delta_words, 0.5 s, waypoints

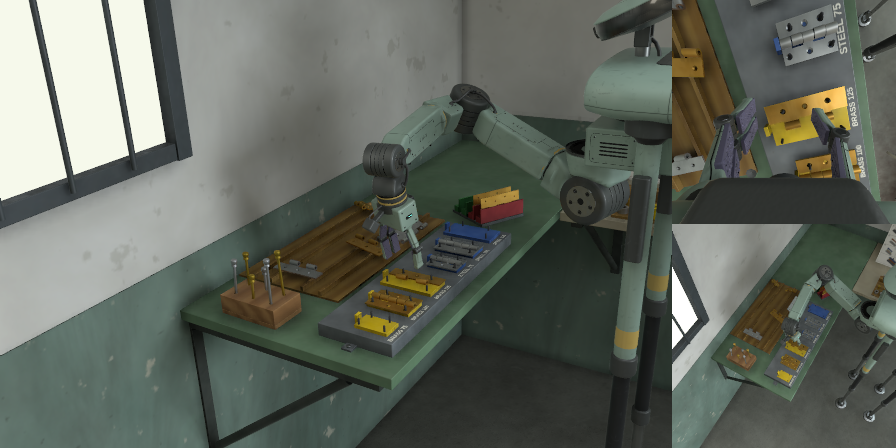R 107 681 1452, 15 97 21, 64 6 -76, 71. Base. Camera 768, -2 38 92, 100 6 0

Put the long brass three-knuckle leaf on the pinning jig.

R left 53 down 4 away 134 tipaway 5 cw 60 tipleft 11 close 15 B500500500
